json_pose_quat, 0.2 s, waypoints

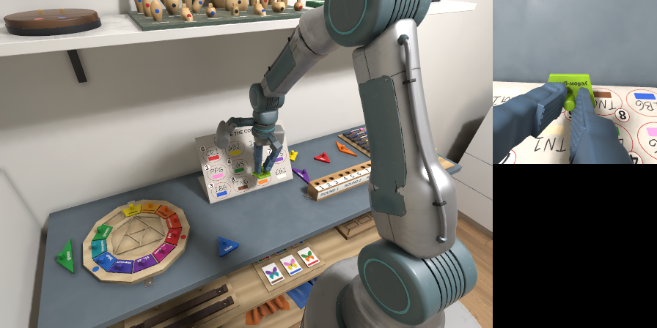R 497 -193 929, 3 2 -100, 61 79 4, 11. Base. Camera 68 364 1467, 53 -61 -59, -75 -66 1
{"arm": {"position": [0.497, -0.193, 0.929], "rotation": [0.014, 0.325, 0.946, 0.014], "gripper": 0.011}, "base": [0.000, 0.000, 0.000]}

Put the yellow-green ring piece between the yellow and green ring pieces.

{"arm": {"position": [0.529, -0.140, 0.928], "rotation": [0.012, 0.291, 0.956, 0.019], "gripper": 0.009}}
